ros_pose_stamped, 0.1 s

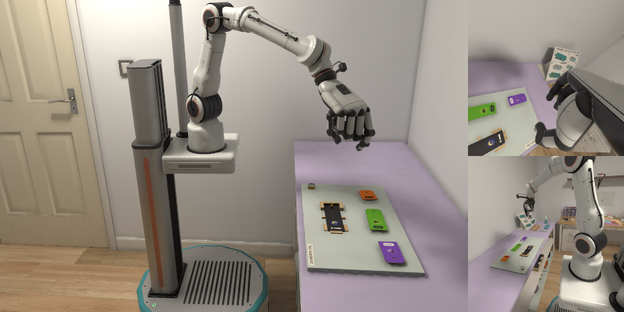R 557 -421 342, 1 -1 -100, 62 -78 1, 38, tips 21 25 166, 22 107 167, 9 62 106, -14 57 94, -30 55 85. Base. Camera 324 -1571 770, -9 92 -37, 100 8 -3
pose: {position: {x: 0.5567, y: -0.4213, z: 0.3423}, orientation: {x: 0.944, y: 0.329, z: 0.003, w: 0.006}}
gripper: {position: 0.0379}
thumb: {thumb_x: 0.0212, thumb_y: 0.0253, thumb_z: 0.1661}
index: {index_x: 0.0216, index_y: 0.1071, index_z: 0.1672}
middle: {middle_x: 0.0085, middle_y: 0.0620, middle_z: 0.1057}
ring: {ring_x: -0.0138, ring_y: 0.0569, ring_z: 0.0940}
little: {little_x: -0.0297, little_y: 0.0552, little_z: 0.0848}
base: {forward: 0.0000, left: 0.0000, turn_left: 0.000}

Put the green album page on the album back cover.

pose: {position: {x: 0.5962, y: -0.3915, z: 0.3194}, orientation: {x: 0.893, y: 0.449, z: 0.005, w: -0.001}}
gripper: {position: 0.0377}
thumb: {thumb_x: 0.0215, thumb_y: 0.0256, thumb_z: 0.1656}
index: {index_x: 0.0210, index_y: 0.1065, index_z: 0.1671}
middle: {middle_x: 0.0093, middle_y: 0.0620, middle_z: 0.1058}
ring: {ring_x: -0.0139, ring_y: 0.0570, ring_z: 0.0932}
little: {little_x: -0.0293, little_y: 0.0552, little_z: 0.0849}
